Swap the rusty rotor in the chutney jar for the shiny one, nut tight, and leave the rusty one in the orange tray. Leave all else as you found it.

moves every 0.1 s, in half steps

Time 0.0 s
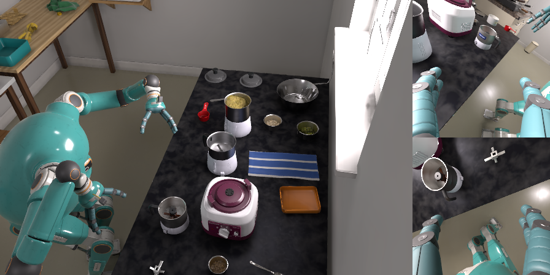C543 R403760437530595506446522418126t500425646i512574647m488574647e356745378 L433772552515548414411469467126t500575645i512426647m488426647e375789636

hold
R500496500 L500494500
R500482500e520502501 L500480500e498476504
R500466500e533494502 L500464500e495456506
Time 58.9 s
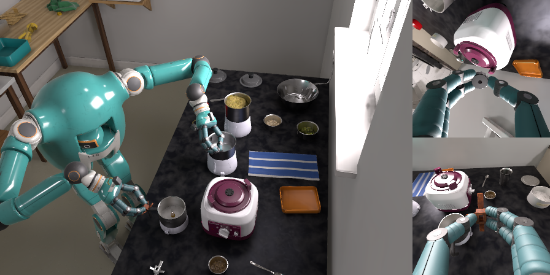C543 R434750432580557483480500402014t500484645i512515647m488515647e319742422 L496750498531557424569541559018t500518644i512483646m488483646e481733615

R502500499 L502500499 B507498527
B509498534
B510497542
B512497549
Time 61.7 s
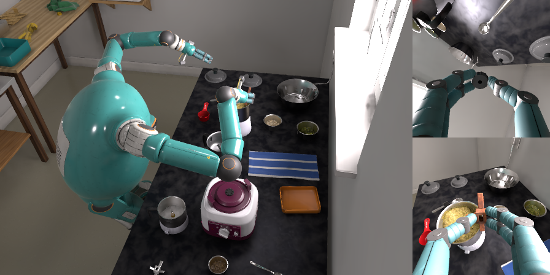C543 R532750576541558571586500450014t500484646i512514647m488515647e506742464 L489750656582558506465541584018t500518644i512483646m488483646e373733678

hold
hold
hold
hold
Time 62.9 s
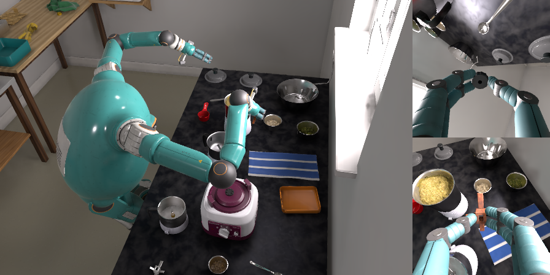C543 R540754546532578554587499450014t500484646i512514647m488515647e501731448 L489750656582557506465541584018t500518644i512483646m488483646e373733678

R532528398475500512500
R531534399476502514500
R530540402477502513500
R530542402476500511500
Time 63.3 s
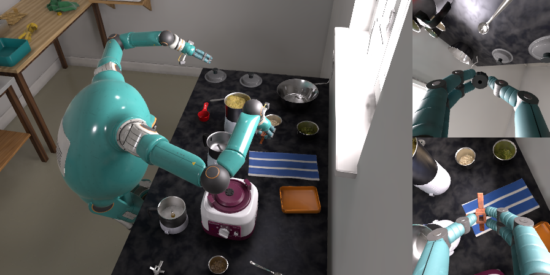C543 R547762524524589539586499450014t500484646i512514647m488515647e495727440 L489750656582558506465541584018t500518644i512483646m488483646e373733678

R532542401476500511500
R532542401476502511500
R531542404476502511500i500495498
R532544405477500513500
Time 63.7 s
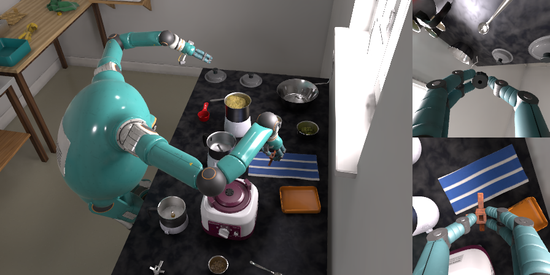C543 R553771502516596523586498450014t500484646i512515647m488515647e492725436 L489750656582558506465541584018t500518644i512483646m488483646e373733678

R536546410479500512500
R541550419480500509500
R545554428480500509500
R550558439480500509500
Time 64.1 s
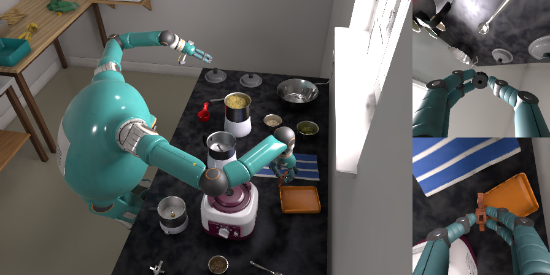C543 R562782484507599509587498450014t500484646i512515647m488515647e494729438 L489750656582558506465541584018t500518644i512483646m488483646e373733678

R553558450481500508500
R546550461485502506500
R535538474489502505500
R518520488494500502500 Lt500483493
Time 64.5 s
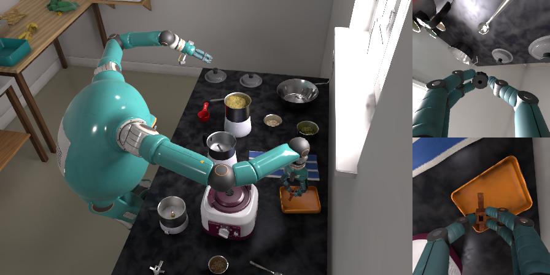C543 R571792477501600499586498450014t500484646i512515647m488515647e500735448 L489750656582558506465541584018t500518644i512483646m488483646e373733678

R506506498
hold
R500500500
R500502500
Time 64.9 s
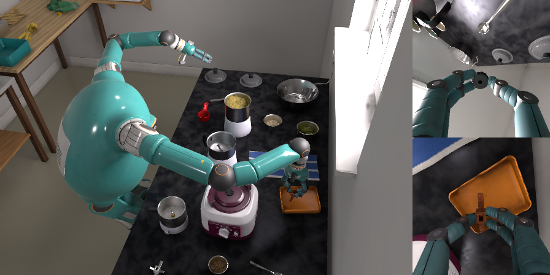C543 R571793476502600499586497450014t500484646i512515647m488515647e501735448 L489750656582558506465541584018t500518644i512483646m488483646e373733678

R501514504
R502528506
R501540504
R499544503
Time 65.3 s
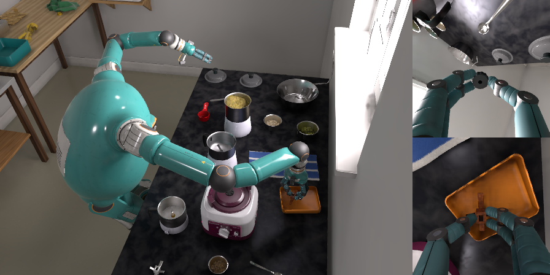C543 R571800477502600499586497450014t500484646i512515647m488515647e501738449 L489750656582558506465541584018t500518644i512483646m488483646e373733678

R498534501
R500524500
R500512500
hold
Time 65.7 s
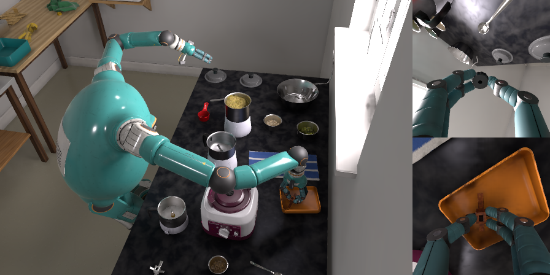C543 R571804477502600499586497450014t500484646i512515647m488515647e501740450 L489750656582558506465541584018t500518644i512483646m488483646e373733678

hold
Rt500506498i500496499m500496499
Rt500502500i500499500m500499500
Rt500499500i500501500m500501500
Rt500498500i500502500m500502500
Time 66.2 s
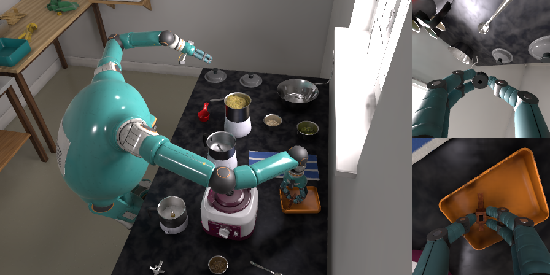C543 R571804477502600499586497450015t500483646i512516647m488516647e501740450 L489750656582558506465541584018t500518644i512483646m488483646e373733678

Rt500496500i500503500m500503500
Rt500495500i500504500m500504500
Rt500495500i500504500m500504500
Rt500496500
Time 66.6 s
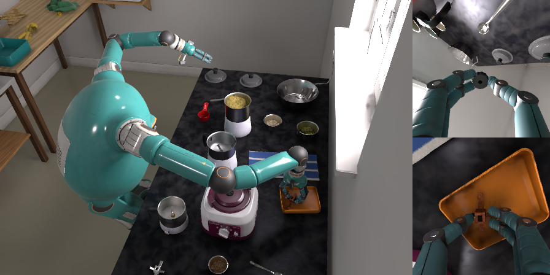C543 R571804477502600499586497450023t500479646i512520647m488519647e501740450 L489750656582558506465541584018t500518644i512483646m488483646e373733678

hold
hold
hold
hold
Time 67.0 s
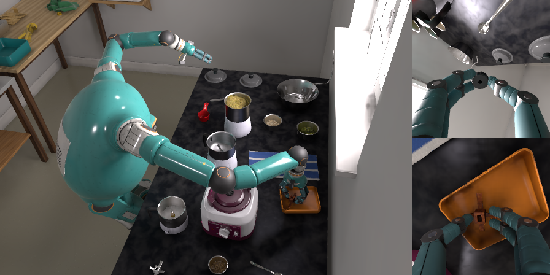C543 R571804477502600499586497450027t500477646i512521647m488521647e501740450 L489750656582558506465541584018t500518644i512483646m488483646e373733678

R500496500
R500482500
R499464503t500501500
R495442506
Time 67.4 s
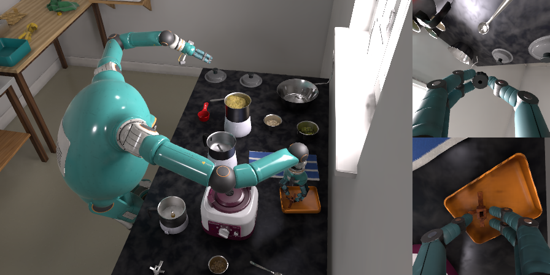C543 R571798478502600499586497450027t500477646i512521647m488521647e501738449 L489750656582558506465541584018t500518644i512483646m488483646e373733678

R489424512503502498500
R485418535508506490500
R481426561513510484500
R481436578520512479500
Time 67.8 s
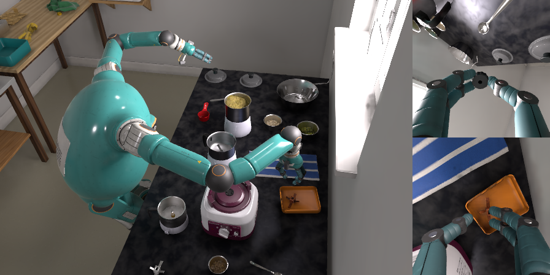C543 R568782488512599506583493445026t500478646i512521647m488521647e499731445 L489750656582557506465541584018t500518644i512483646m488483646e373733678

R481444586523512477500
R483446589523512477500
R485446588523514477500
R486448589526514478500
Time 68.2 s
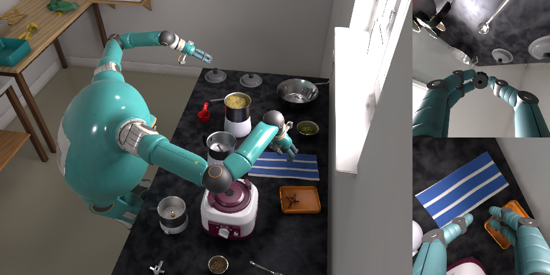C543 R565770507531593520576489435026t500478646i512521647m488521647e497729442 L489750656582558506465541584018t500518644i512483646m488483646e373733678

R485450592526512478500
R486452594528512476500
R490456592529512478500
R492458595530512477500
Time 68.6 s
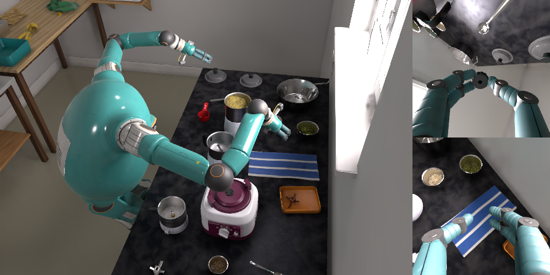C543 R563759528548581534567491427026t500478646i512521647m488521647e498730444 L489750656582558506465541584018t500518644i512483646m488483646e373733678

R493460597530512477500
R493462597531510479500
R495466593531508479500
R497476574526508482500
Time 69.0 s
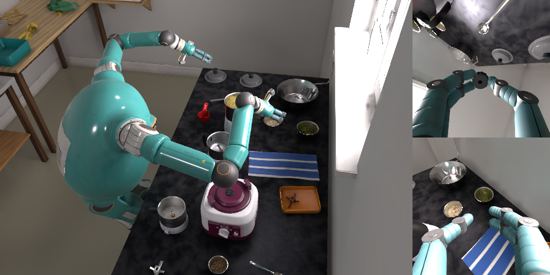C543 R562751548563563546561497420026t500478646i512521647m488521647e503736452 L489750656582558506465541584018t500518644i512483646m488483646e373733678

R499484552519506489500
R501492526511502495500
R500498507503500498500
R500500500
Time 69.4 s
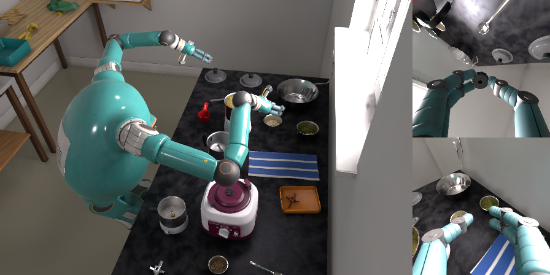C543 R562749553566557548559500419026t500478646i512521647m488521647e504739456 L489750656582558506465541584018t500518644i512483646m488483646e373733678

hold
hold
B499500496
B498501488
B497503479
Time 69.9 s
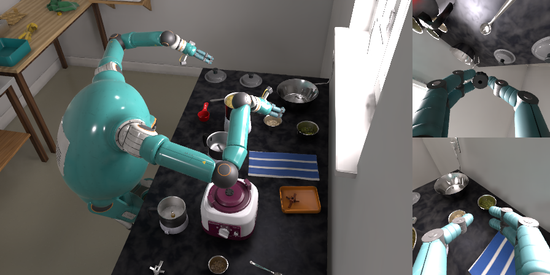C543 R562749549567557547557500418026t500478646i512521647m488521647e503739455 L492750654582558504467541585018t500518644i512483646m488483646e375733678

B496504471
B494504463
B493505456
B492506449
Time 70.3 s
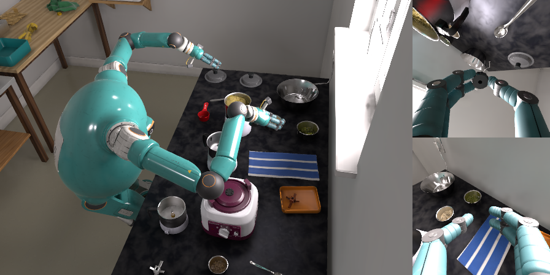C543 R559749529572557539547500412026t500478646i512521647m488521647e490739444 L502750641582558494478541589018t500518644i512483646m488483646e387733679

B491506442
B490507437
B490508432
B489509427
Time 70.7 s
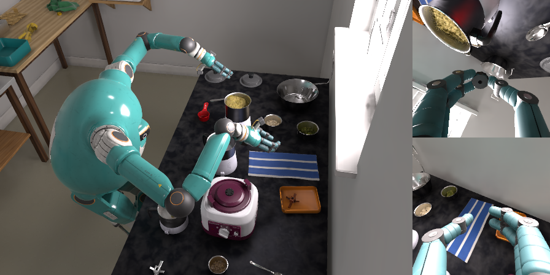C543 R549749498578557524529500404026t500478646i512521647m488521647e466739427 L515750619579558478495541591018t500518644i512483646m488483646e409733678

B489509423
B488509421
B488510419
B488510418
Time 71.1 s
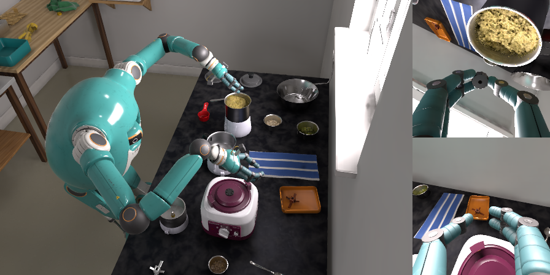C543 R529749462582557504505500400026t500478646i512521647m488521647e432739414 L525750588571558460517541590018t500518644i512483646m488483646e437733671

B488510418
B488510418
B488509420
B488509424
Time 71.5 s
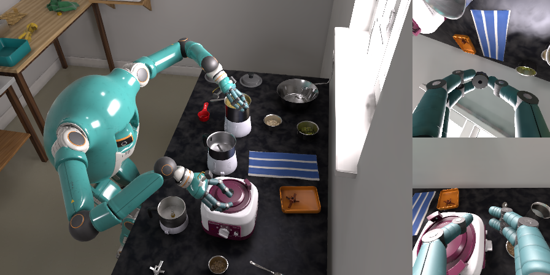C543 R501749432580557484480500402026t500478646i512521647m488521647e395739409 L527750555559558444539541583018t500518644i512483646m488483646e462733657

B489508427
B490508430
B490508436
B491507442
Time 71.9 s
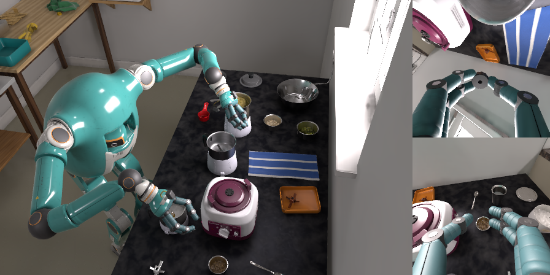C543 R472749413575557468461500408026t500478646i512521647m488521647e362739412 L523750528547558433555541573018t500518644i512483646m488483646e481733641

B492506449
B493505455
B494504463
B496503471
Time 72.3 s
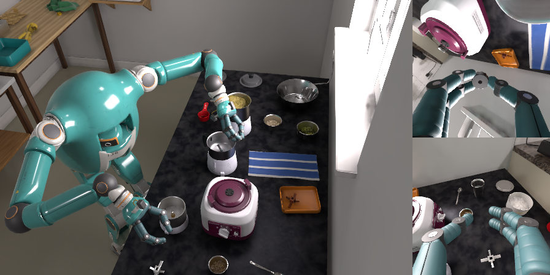C543 R452749404571557459449500414026t500478646i512521647m488521647e342739418 L518750511538558427564541565018t500518644i512483646m488483646e491733628

B497502479
B498501487
hold
hold
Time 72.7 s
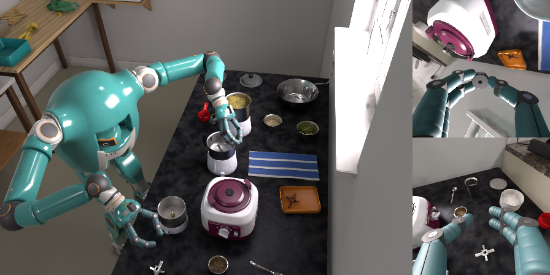C543 R447749402569557456446500416026t500478646i512521647m488521647e335739421 L516750507535558426566541563018t500518644i512483646m488483646e494733623

hold
hold
hold
R498508501513508501500t500501500i500499500m500498500
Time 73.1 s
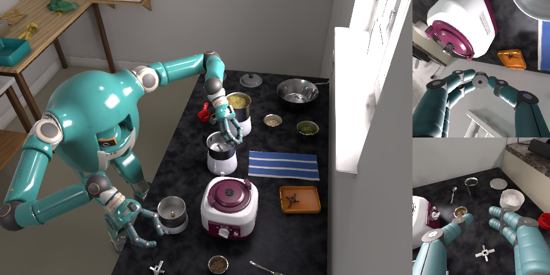C543 R447750402569558456446501416026t500478646i512521647m488521647e336739420 L516750507535558426566541563018t500518644i512483646m488483646e493733624

R494520502528516505500t500504499i500496499m500496499
R492532503543528507500t500502500i500498500m500498500
R491540504554540509500i500499500
R491546504558546514500m500501500
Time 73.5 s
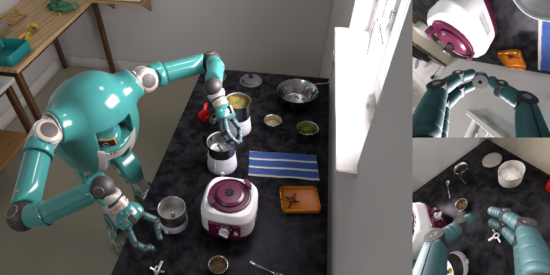C543 R445758403556575465427524436022t500480645i512519647m488519647e341741421 L516750507535558426566541563018t500518644i512483646m488483646e493733623

R491546504557550517500
R489548505554554519500
R489550505548556521500
R488554503545558523500
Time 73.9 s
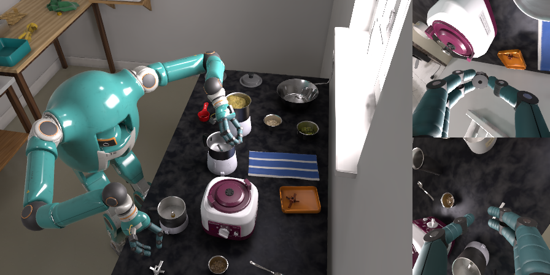C543 R442769405532593480406529482022t500480645i512519647m488519647e352742422 L516750507535558426566541563018t500518644i512483646m488483646e494733623

R489558502541560525500
R491570504535560527500
R492576506528556527500
R495568503518540519500
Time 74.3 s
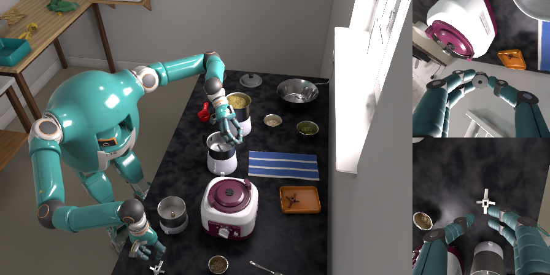C543 R439784407508600496405509528022t500480645i512519647m488519647e363745425 L516750507535558426566541563018t500518644i512483646m488483646e493733623

R498552501510520510500
R497530499
R497510499501502502500
R500500500
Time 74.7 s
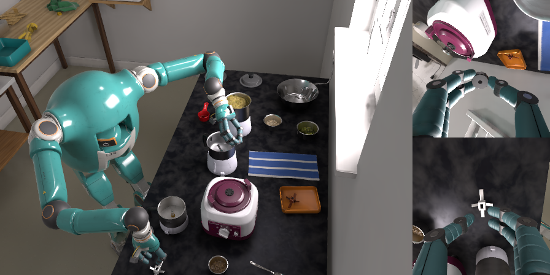C543 R439789406505600499406505534022t500480645i512519647m488519647e365748426 L516750507535558426566541563018t500518644i512483646m488483646e494733623

hold
hold
hold
R500514500
R501530502
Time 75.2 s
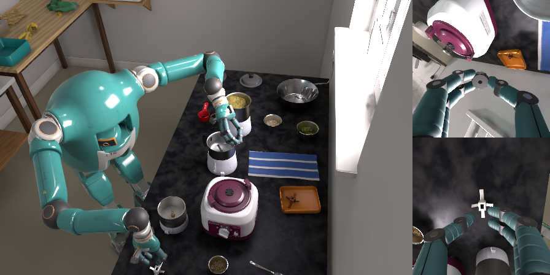C543 R439792407505600499406505534022t500480645i512519647m488519647e365748427 L516750507535558426566541563018t500518644i512483646m488483646e493733623

R501544502
R501548502
R501546502
R501538502
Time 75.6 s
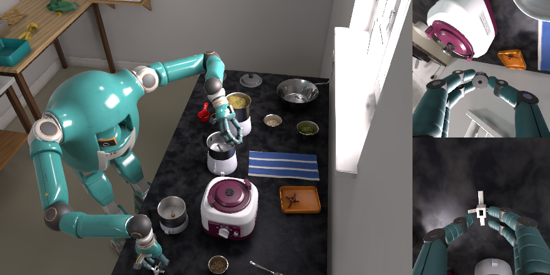C543 R439801407505600499406505534022t500480645i512519647m488519647e365752428 L516750507535558426566541563018t500518644i512483646m488483646e493733623

R500528500
R498520501
R500510500 Lt500483493m500514495
hold
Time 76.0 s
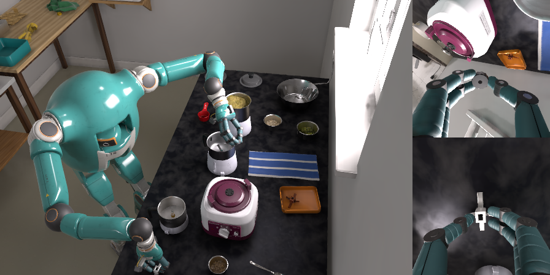C543 R439805407505600499406505534022t500480645i512519647m488519647e364754428 L516750507535558426566541563018t500518644i512483646m488483646e493733623

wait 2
R500502500t500505500i500495500m500495500
hold
Rt500505500i500494500m500495500
Rt500501500i500499500m500499500
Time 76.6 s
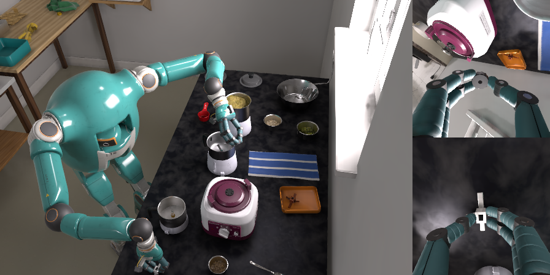C543 R439805407505600498406505534015t500483646i512515647m488516647e364754428 L516750507535558426566541563018t500518644i512483646m488483646e493733623

R500502500t500504499i500497499m500497499
Rt500507497i500495498m500495498
hold
Rt500508497i500494498m500494498
hold
R500498500
R500482500
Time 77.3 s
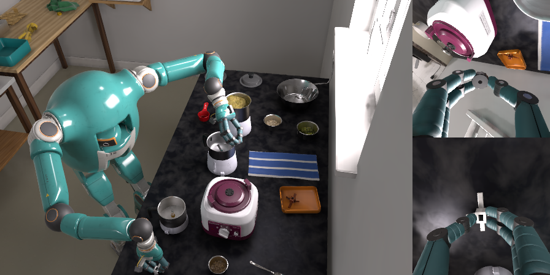C543 R439805407505600499406505534014t500484645i512515647m488515647e365754428 L516750507535558426566541563018t500518644i512483646m488483646e493733623

R500462500
R500440500499498498500e503480493
R499424503499496498500e502476492
R502420518496482491500
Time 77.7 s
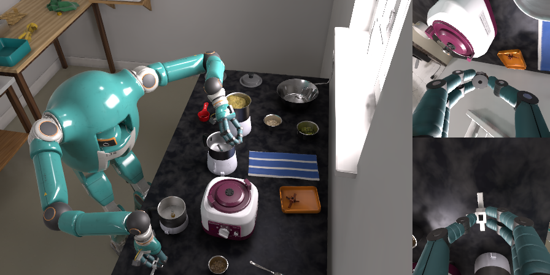C543 R439793407506600498406506532014t500484645i512515647m488515647e365750427 L516750507535558426566541563018t500518644i512483646m488483646e494733623

R508426536493464483500
R509442552488446479500
R512458564485436478500
R513468569483432482500
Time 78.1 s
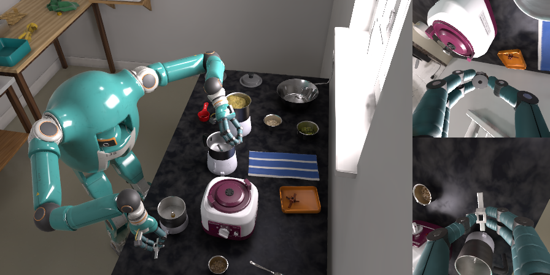C543 R441780418521598495402521496014t500484645i512515647m488515647e358748424 L516750507535557426566541563018t500518644i512483646m488483646e494733623

R514470570481430486500
R517474571480428492500
R517478571480428499500
R518482573483430507500
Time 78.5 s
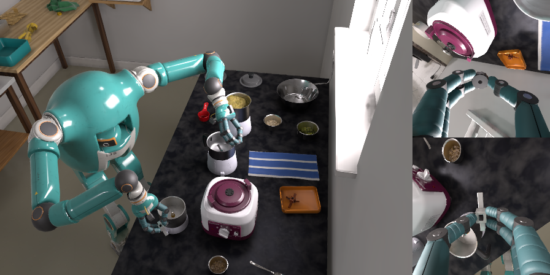C543 R445774433531595494421522443014t500484645i512515647m488515647e359746424 L516750507535558426566541563018t500518644i512483646m488483646e494733623

R520486571485430513500
R519490567489430520500
R519496567494430526500e564458517
R519504564499432530500e567444520
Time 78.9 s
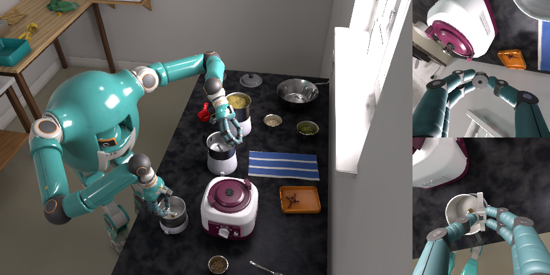C543 R449772448518598500459507409014t500484645i512515647m488515647e371740427 L516750507535558426566541563018t500518644i512483646m488483646e494733623

R517510556503438529500e565446524
R511524541505456521500e545468520
R506532523503476512500e526492514
R504522509502488506500
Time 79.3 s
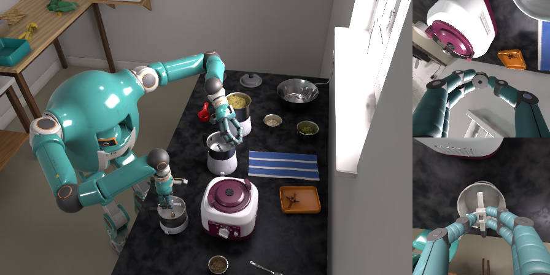C543 R451777458501600505491505401014t500484645i512515647m488515647e381733431 L516750507535558426566541563018t500518644i512483646m488483646e493733623

hold
R500500500
hold
hold
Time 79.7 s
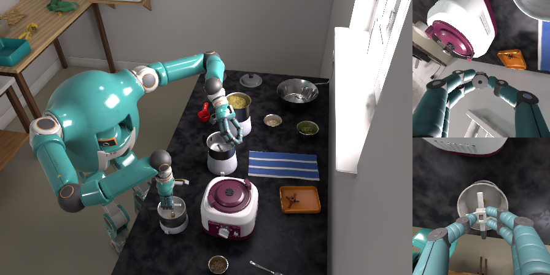C543 R451778458500600505493505400014t500484645i512515647m488515647e382733431 L516750507535558426566541563018t500518644i512483646m488483646e493733623

hold
R500514500499502498500
R500530500499504498500
R500536500
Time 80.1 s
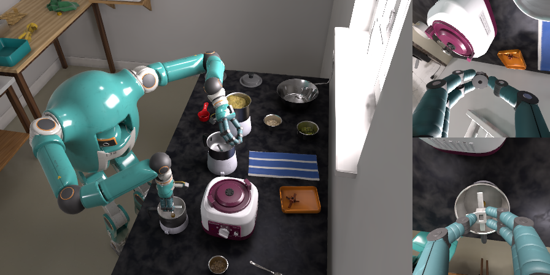C543 R451782458501600505491505401014t500484645i512515647m488515647e381735431 L516750507535558426566541563018t500518644i512483646m488483646e493733624

R503532501
R500520500
hold
hold
hold
